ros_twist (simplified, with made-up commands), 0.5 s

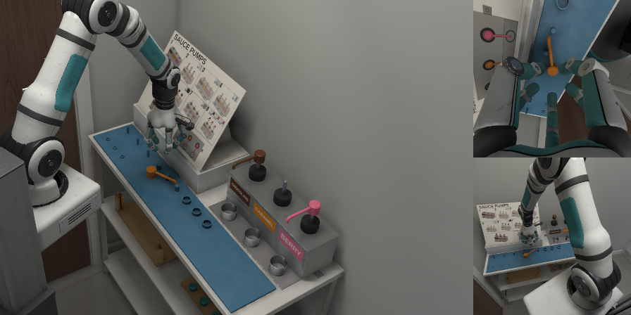R 544 12 168, -1 0 -100, -59 81 0, 45, tips 0 -30 146, 29 -9 147, 18 25 147, -18 24 147, -29 -9 147. Base. Camera -564 -906 1330, 66 39 -64, 57 -82 9

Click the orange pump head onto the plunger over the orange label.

twist: {linear: {x: -0.004, y: 0.092, z: -0.161}, angular: {x: -0.01, y: -0.01, z: 0.24}}
gripper: {position: 0.045}
thumb: {thumb_x: 0.000, thumb_y: 0.000, thumb_z: 0.000}
index: {index_x: 0.000, index_y: 0.000, index_z: 0.000}
middle: {middle_x: 0.000, middle_y: 0.000, middle_z: 0.000}
ring: {ring_x: 0.000, ring_y: 0.000, ring_z: 0.000}
little: {little_x: 0.000, little_y: 0.000, little_z: 0.000}
cmd_vel: {linear: {x: 0.000, y: 0.000}, angular: {z: 0.000}}
